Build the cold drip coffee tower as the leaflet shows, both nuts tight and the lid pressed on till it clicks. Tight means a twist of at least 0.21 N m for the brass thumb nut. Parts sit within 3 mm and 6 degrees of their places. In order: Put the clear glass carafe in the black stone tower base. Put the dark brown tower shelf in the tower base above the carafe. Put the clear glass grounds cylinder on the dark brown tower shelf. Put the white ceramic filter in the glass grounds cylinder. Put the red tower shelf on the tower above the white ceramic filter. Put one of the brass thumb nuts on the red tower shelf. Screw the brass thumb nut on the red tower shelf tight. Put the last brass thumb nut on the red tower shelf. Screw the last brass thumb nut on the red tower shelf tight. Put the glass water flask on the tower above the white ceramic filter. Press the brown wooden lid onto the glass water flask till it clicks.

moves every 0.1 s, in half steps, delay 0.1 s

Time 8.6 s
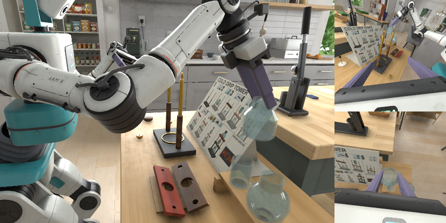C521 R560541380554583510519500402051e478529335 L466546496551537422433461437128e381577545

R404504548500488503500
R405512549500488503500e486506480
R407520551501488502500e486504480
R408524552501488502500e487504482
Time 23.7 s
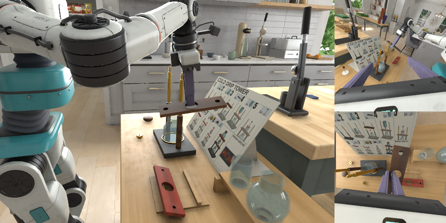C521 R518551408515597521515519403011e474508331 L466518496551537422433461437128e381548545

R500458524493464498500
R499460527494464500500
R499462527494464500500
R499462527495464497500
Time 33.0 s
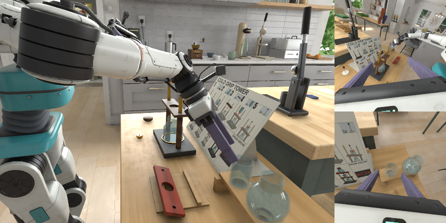C521 R545575373558580487480499402082e465506319 L466518496551537422433461437128e381548545

R503502497502502499500
hold
hold
hold
hold
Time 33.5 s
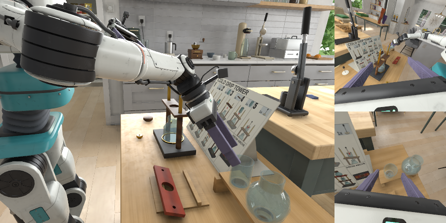C521 R546576373559580487478500403082e466506320 L466518496551537422433461437128e381548545

R511514498e508500509
R523530496e510504512
R527536495
R525536492
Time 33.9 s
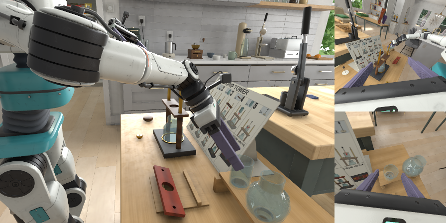C521 R550580372559580487478500403082e467507321 L466518496551537422433461437128e381548545

R520528496
R515520495
R509510498
hold
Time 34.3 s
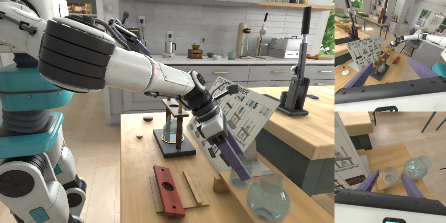C521 R554586371558580487478500403082e469509324 L466518496551537422433461437128e381548545

hold
R500500500500500500471
hold
hold
hold
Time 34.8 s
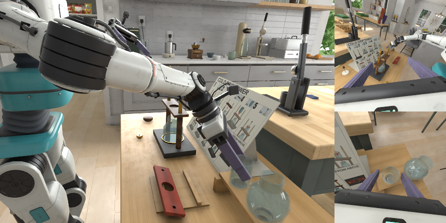C521 R554586371559580487478500403069e469509324 L466518496551537422433461437128e381548545

hold
hold
hold
R500500500500500500495
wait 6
R500474500
R500448500
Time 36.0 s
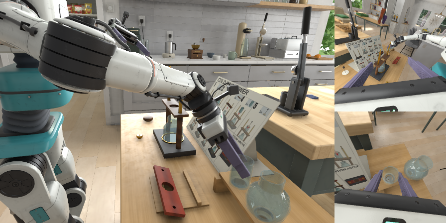C521 R554586371558580487478500402056e469509324 L466518496551537422433461437128e381548545

R498430504500498500500
R495426512500492500500
R490422538500482500500
R482426562500472500500e502474499
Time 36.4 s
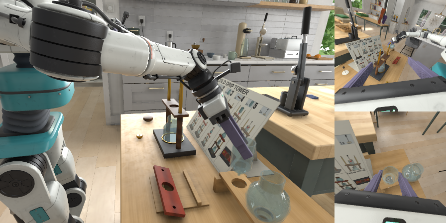C521 R553571373559580490482500402056e467505322 L466518496551537422433461437128e381548545

R475432579500466500500e505474503
R473440586500464500500e509476508
R473448592500466500500
R473452594500466500500
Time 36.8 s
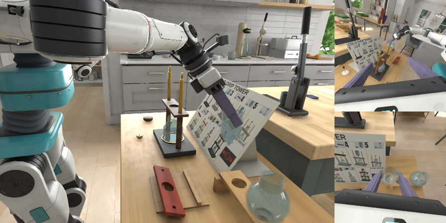C521 R548556390560580504508500400056e468500322 L466518496551537422433461437128e381548545

R471454596500466500500
R468458595501466502500
R467462597500470500500
R466464595502474499500
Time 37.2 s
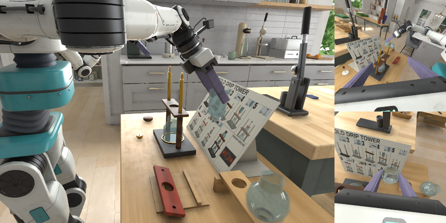C521 R541547411557580519532500405056e473497328 L466517496551537422433461437128e381548545

R463468595502480499500e527482548
R460470595500484500500
R457474592
R453480590501498502500
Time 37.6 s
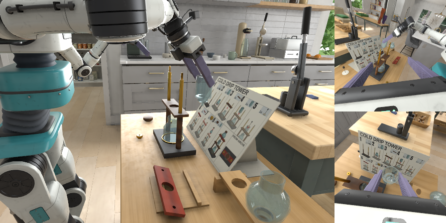C521 R532540432554580527545499411056e480494339 L466518496551537422433461437128e381548545

R447488585
R439496579
R429514558e513496552
R425534535
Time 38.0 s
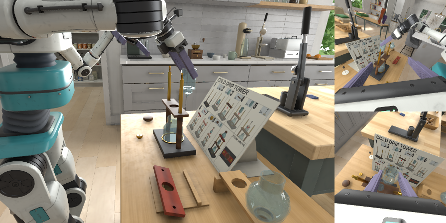C521 R520538450553580527545500411056e485492355 L466518496551537422433461437128e381548545

R445542513
R467540499
R486524496
hold
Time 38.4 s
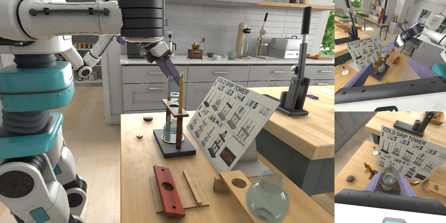C521 R509547452553580527545500411056e487495360 L466517496551537422433461437128e382548546

R500500500
hold
R500502500
R500510500
R499520498
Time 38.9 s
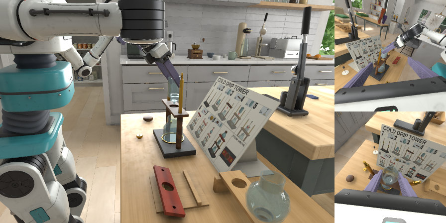C521 R509547452553580527545500411056e486495360 L466518496551537422433461437128e382548546

R499524498
R500526500
R500526500499500498500
R500526500
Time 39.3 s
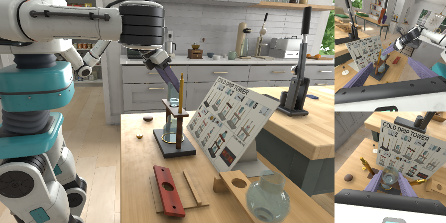C521 R509553452553580527545500411056e486498359 L466518496551537422433461437128e382548546

R500524500
R500518500
R500510500
hold
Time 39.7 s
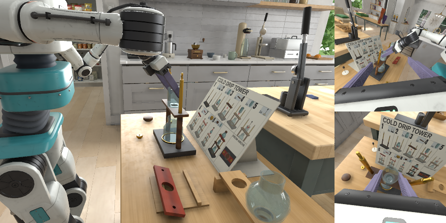C521 R509557452554580527545500411056e486501360 L466518496551537422433461437128e382548546

hold
R500502500500500500519
hold
hold
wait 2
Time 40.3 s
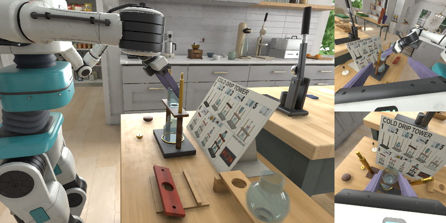C521 R509557452554580527545500411067e486501360 L466518496551537422433461437128e382548546

hold
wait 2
R488482495 L522518505504492502500
R473464487500500500504 L546538511510484505482
R458456470500504500500e498470483 L564554516515478508500
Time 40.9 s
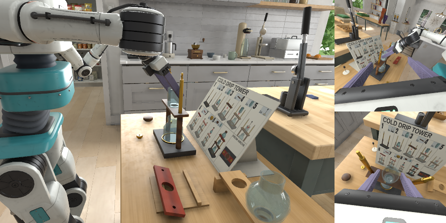C521 R508556452554580527546500411075e486500359 L468519496552539424434462435128e382548546

R450458454500508500500 L576564524518474508464
R464470431500512500500 L582568528518472508500
R487484414500512500500 L582568528518470508484e529502491
R513492405500512500500 L582568528519470510500
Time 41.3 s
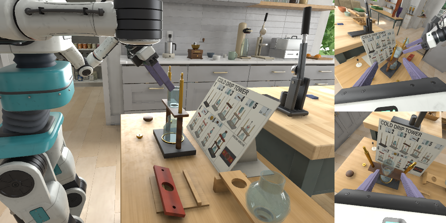C521 R499547442556579525541500409079e485495353 L484532501562550439449466421092e385547546

R532494405500514500500 L583568529519470510485
R541494410500514500500 L581568530518470508500
R548494414500512500500 L578568530518470508485
R555494416498512501500e450496427 L578566530518470508500
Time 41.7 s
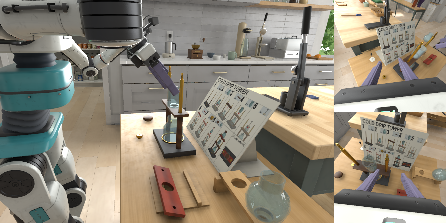C521 R505546422558579520532500405079e477495334 L501547507568562461470475408061e394548543

R557492419500512500500e452494441 L580566529521470509496
R557490422499512498500e455494447 L580568526521470509500
R554490425499512498500 L579568522518470508500
R543490440500510500500 L578566520518472508500
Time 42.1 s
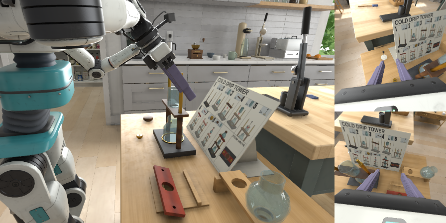C521 R517544404559579515524500403079e466495319 L519562513569571486492488401042e406548536

R529494457500508500500 L578566515518474508500
R514498480 L576566506512480505500e563478462
L574562497507490502500e556464479
R500498500 L559548495e544466486
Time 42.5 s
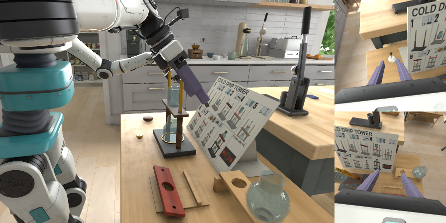C521 R524543394560579511518500402079e461495315 L536577516565576506510499401042e421546527

L540532492e531476490
L520516493499498498500e515488495
R500500500
hold
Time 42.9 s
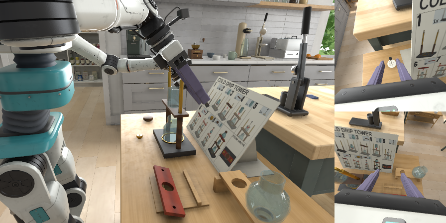C521 R524543394560579511518500402079e461495315 L545585515565576508512500401042e428540524

L500500500
L503504500
L514514501
L525526502
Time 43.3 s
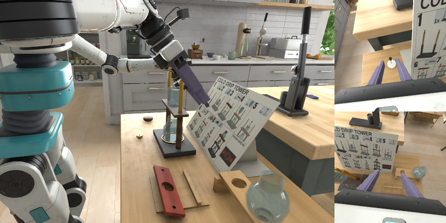C521 R524543394560579511518500402079e461495315 L546585515565576508513500401042e428540524

L531532502
L529534504
L524528503e521482482
L517520501e518480490
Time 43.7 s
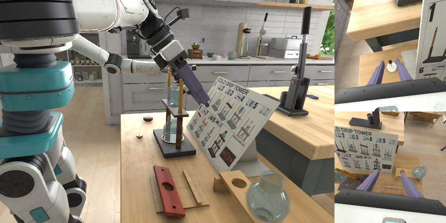C521 R524543394560579511518500402079e461495315 L552592516565576508512500401042e433538519

L510508502
hold
hold
L500500500500500500466
hold
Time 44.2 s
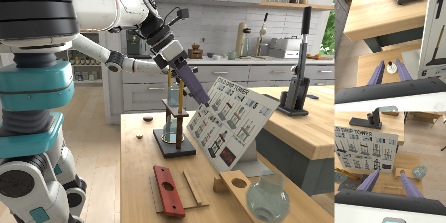C521 R524543394560579511518500402079e461495315 L554594516565576508513500401042e436535517

hold
hold
hold
hold
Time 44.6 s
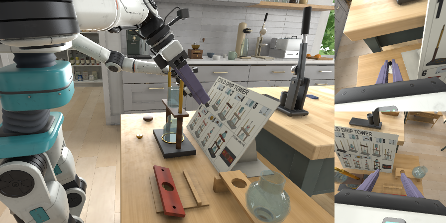C521 R524543394560579511518500402079e461495315 L554594516565576508512500401012e436535517

hold
L500500500500500500496
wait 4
L493474501500502500500
L486446499500504500500
L468426493500508500500
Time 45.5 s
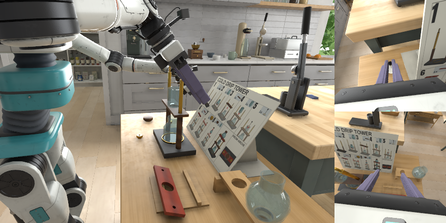C521 R524543394560579511518500402079e461495315 L552588516565575508511500401012e434535521

L453418485500510500500
L446418477500512500500
L444420469498512501500
L446422462498512501500
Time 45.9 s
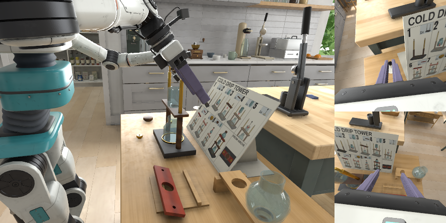C521 R524543394560579511518500402079e461495315 L543573512566575503504500400012e428535530

L451420455498512501500
L456422448500512503500
L458424441501512502500
L460426437500510500500
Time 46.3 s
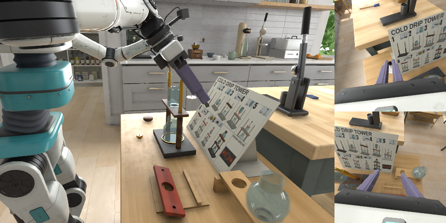C521 R524543394560579511518500402079e461495315 L532556502566575497495500400012e425532536

L461426433498510501500
L466430429498512501500
L469434424500512500500
L469438418500512500500
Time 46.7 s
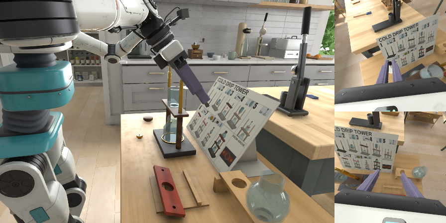C521 R524543394560579511518500402079e461495315 L524540487566575492487500401012e429527535

L468442417498512501500e537478466
L468450414498512501500e539480456
L467458410500512500500
L463474408500512500500
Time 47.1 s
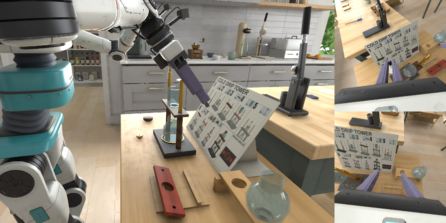C521 R524543394560579511518500402079e461495315 L517528469564575486479500402012e436523528

L460492413500510500500
L468510435500508500500
L477522461500506500500
L487518482498504501500
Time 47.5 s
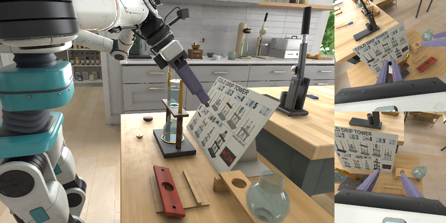C521 R524543394560579511518500402079e461495315 L509527453563575482472501404012e441521520

hold
hold
hold
L503506497498500501500
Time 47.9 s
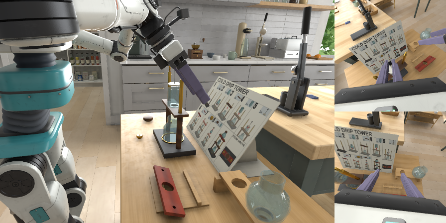C521 R524543394560579511518500402079e461495315 L508529451563575481471500404012e441523519

L508512494497500503500
L506520495497500503500
L502526499
L501534502
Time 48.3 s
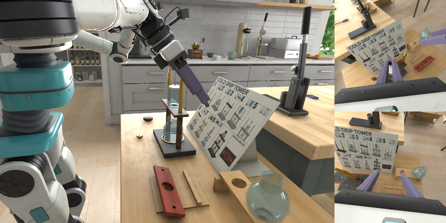C521 R524543394560579511518500402079e461495315 L509532450561576480471498404012e441524519

L500540500
L500546500
L500546500
L498542501
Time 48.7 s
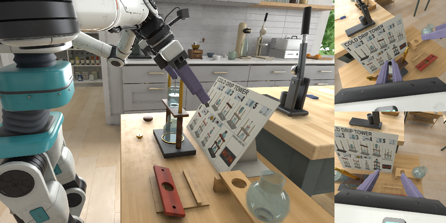C521 R524543394560579511518500402079e461495315 L509541450562576480471498404012e438529520

L500536500
L500528500
L500522500
L500512500
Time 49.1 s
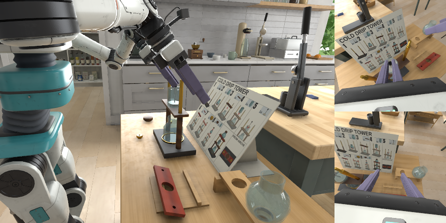C521 R524543394560579511518500402079e461495315 L509549450562576480471498404012e435533521

L500504500
hold
hold
L500500500500500500515
L500500500500500500510
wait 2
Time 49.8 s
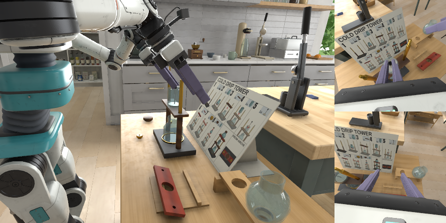C521 R524543394560579511518500402079e461495315 L509550450562576479471498404012e434534522

hold
L500500500
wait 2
R496510495501508504500 L491476502
R492522491499516508500 L478456505500498500531
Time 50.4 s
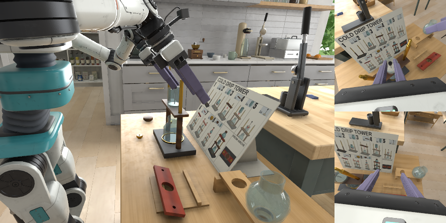C521 R524543394560579511517500402079e461495315 L509549450562576480471498404022e434534522

R490532488500524513500 L452464502500490500500e508482503
R487538485502530514500 L426488503501482502540e506472516
R486540483502532517500 L425514532503476503540e494462545
R484540485500532518503 L438534566501474504528e473462570
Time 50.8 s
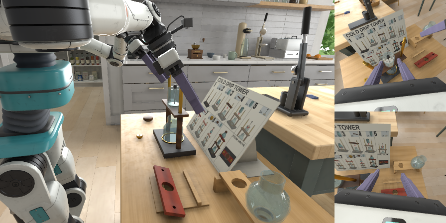C521 R521550391553585500498502400079e464496318 L497543452563576485480498402062e436529524

R484540485502532517500 L459542590501474504500e456482572
R484540485502532517494 L475540603501474504500e444500564
R484540485502532517500 L489536607501474504500
R484538485502532517486 L499532609503474503500
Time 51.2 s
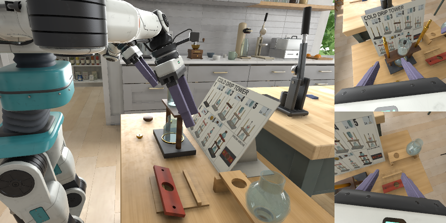C521 R518559388540591490473501404082e468497322 L489552472563577499500498400080e427525538

R483538486502532517500 L501530609503476503500
R484538485502532517494 L501528609503478503500
R483538486502532517500 L500528608501484502500
R483538486500532518494 L496528600501490502500
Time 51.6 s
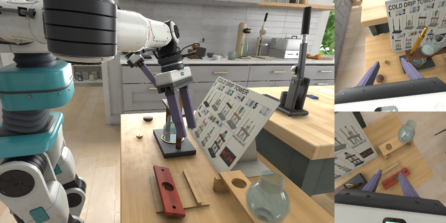C521 R514567384524596483451497413062e471500325 L490558496561579510517500401080e413525549

R484538487502530517500 L494522579
R484538487502530517492 L494514555
R483538486500532516500 L496508529
R483538486500532516491
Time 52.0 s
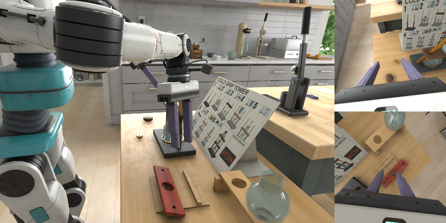C521 R511576381506598480432490427048e472503327 L488562511560579512520500402080e399523557

R482536489502532517500
R482536489502532517493e504510507
R482536489502530517500e504510507
R484536490502530517500e501512504
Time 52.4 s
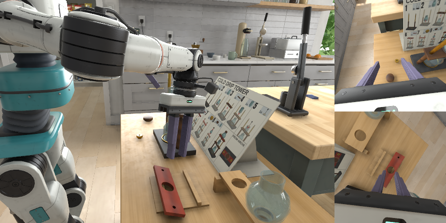C521 R507584379489598481418480446032e473506329 L488563512560579512520500402080e398523558

R482536492503532516500
R482536492503532516500
R481536493500532516500
R482534497500530516500
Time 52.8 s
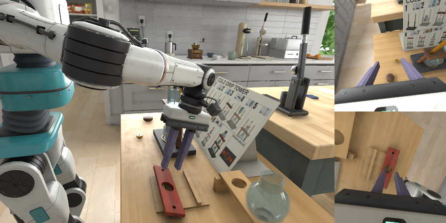C521 R503592377473595487411470466032e473510330 L488562512560579512520500402080e398523558

R486526499500524513500
R492518499502516509500
R497510500501508504500
R499504498
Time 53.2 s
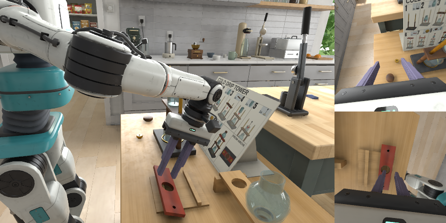C521 R500597376463592493410462481032e473513331 L488563511560579512520500402080e398523558

hold
hold
hold
hold
R494514500500500497500
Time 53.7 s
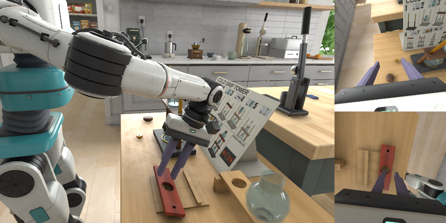C521 R500597376462592493410462481032e473513331 L488563512560579512520500402080e398523558

R487530498
R483534496499500498500
R487530498499500498500
R490526498
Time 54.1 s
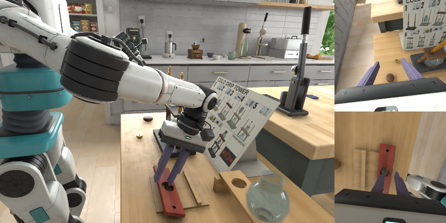C521 R497603376464593493409463481032e472515330 L488563511560579512520500402080e398523558

R493522498
R496512498
hold
hold
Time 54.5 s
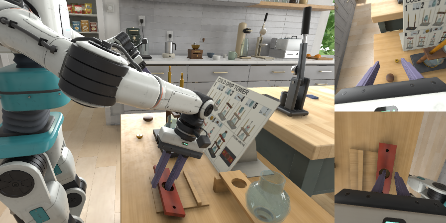C521 R496607376464593493409463481032e471517330 L488563512560579512520500402080e398523558

R500500500500500500468
hold
hold
hold
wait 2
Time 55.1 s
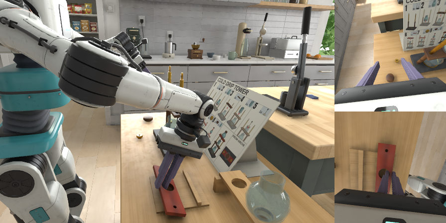C521 R496607376464593493409463481011e471517330 L488563512560579512520500402080e398523558

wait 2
R498474501502494499500
R498448501503488500500
R500440503504478502500
R498446507505468503500
